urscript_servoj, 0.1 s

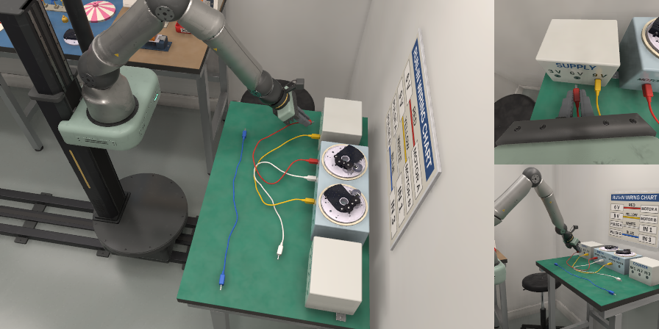R joints 13 39 20 113 14 -14 -27, 657 63 66, 67 14 -73, 20 -98 -1, 12. Torso joints 492. Camera 616 -885 1042, -9 60 -79, 99 16 0
servoj([0.2183, 0.6762, 0.3499, 1.9808, 0.2394, -0.2360, -0.4773])
rq_move(228)
set_torso([0.492])

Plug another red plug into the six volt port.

servoj([0.0019, 0.6913, 0.1568, 1.9443, 0.4559, -0.2677, -0.4597])
rq_move(255)
